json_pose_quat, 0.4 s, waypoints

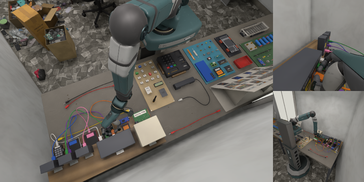R 418 -418 917, 61 -5 -79, -1 -100 5, 4, tips 18 33 107, 18 60 109, 6 45 63. Base. Camera 520 -355 1690, -33 18 -93, 40 92 3
{"arm": {"position": [0.418, -0.418, 0.917], "rotation": [0.026, 0.947, 0.003, 0.320], "gripper": 0.004, "thumb": [0.018, 0.033, 0.107], "index": [0.018, 0.060, 0.109], "middle": [0.006, 0.045, 0.063]}, "base": [0.000, 0.000, 0.000]}

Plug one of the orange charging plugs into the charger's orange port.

{"arm": {"position": [0.410, -0.419, 0.921], "rotation": [0.028, 0.948, 0.004, 0.317], "gripper": 0.011, "thumb": [0.018, 0.029, 0.107], "index": [0.018, 0.065, 0.108], "middle": [0.006, 0.045, 0.069]}}
